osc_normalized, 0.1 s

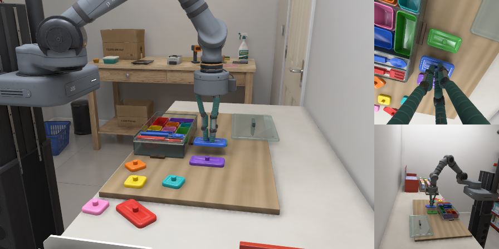R 552 46 67, 0 1 -100, 50 87 1, 11. Base. Camera 644 -830 409, -17 93 -33, 98 18 0

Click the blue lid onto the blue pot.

[-0.075, 0.003, 0.109, 0.000, 0.000, 0.000, 1.00, 0.000, 0.000, 0.000]
